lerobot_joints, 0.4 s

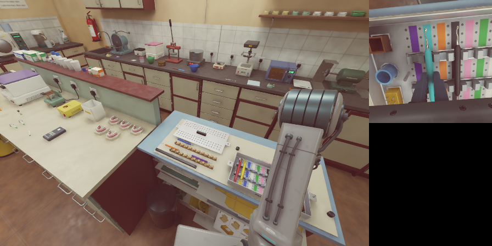R joints 8 36 -30 118 31 34 -42, 431 -239 48, -1 0 -100, 30 95 -1, 10. Torso joints 554. Base. Camera 7 165 725, 75 14 -64, 18 -98 0
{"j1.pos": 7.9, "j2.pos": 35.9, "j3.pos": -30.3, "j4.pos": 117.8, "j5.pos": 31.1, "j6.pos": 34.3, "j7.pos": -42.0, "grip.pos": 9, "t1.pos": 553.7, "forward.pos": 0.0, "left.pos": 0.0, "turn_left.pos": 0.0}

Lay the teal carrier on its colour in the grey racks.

{"j1.pos": 8.6, "j2.pos": 36.8, "j3.pos": -29.3, "j4.pos": 118.0, "j5.pos": 31.8, "j6.pos": 33.2, "j7.pos": -42.6, "grip.pos": 0, "t1.pos": 553.7, "forward.pos": 0.0, "left.pos": 0.0, "turn_left.pos": 0.0}
